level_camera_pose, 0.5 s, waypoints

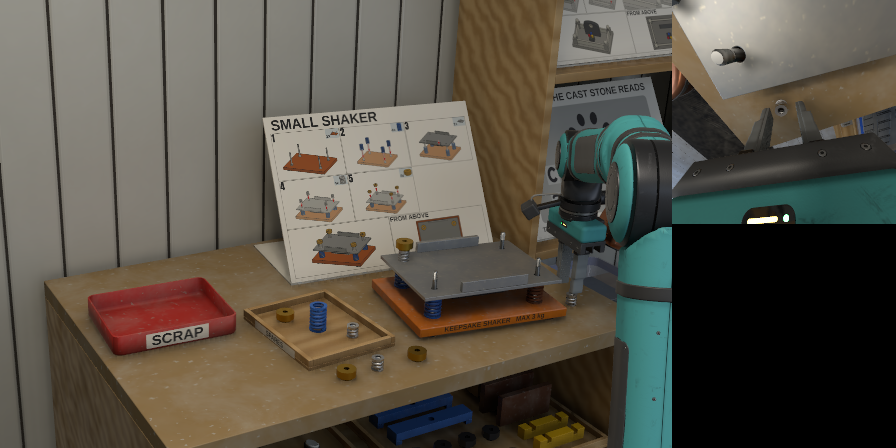R 426 719 1616, 0 100 0, -33 0 95, 33. Camera 762, 1 36 93, 100 -3 0
R606680654500600500467500595033

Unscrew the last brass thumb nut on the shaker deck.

R583657662500600500512500599043
